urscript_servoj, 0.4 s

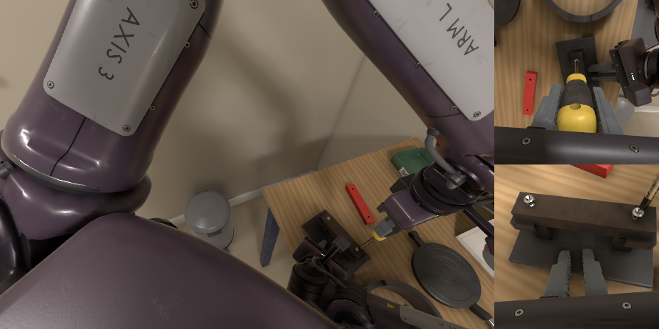R joints 57 25 -117 115 11 -91 -73, 386 -15 884, 73 -6 -68, -8 -100 -1, 13. L joints 139 -9 -127 100 -36 39 -101, 404 -77 1087, 1 0 -100, -83 56 0, 33. Torso joints 805. Base. Camera 112 43 1507, 48 36 -80, 60 -80 0
servoj([1.0014, 0.4327, -2.0343, 2.0057, 0.1833, -1.5921, -1.2743]) # right
rq_move(224) # right
servoj([2.4238, -0.1627, -2.2216, 1.7537, -0.6281, 0.6886, -1.7584]) # left
rq_move(179) # left
set_torso([0.805])
set_base([0.000, 0.000, 0.0000])

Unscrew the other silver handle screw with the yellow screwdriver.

servoj([0.9796, 0.4424, -2.0213, 1.9917, 0.1810, -1.5715, -1.2876]) # right
servoj([2.3444, -0.1338, -2.1681, 1.7269, -0.7517, 0.6545, -1.5029]) # left
rq_move(254) # left
set_torso([0.804])
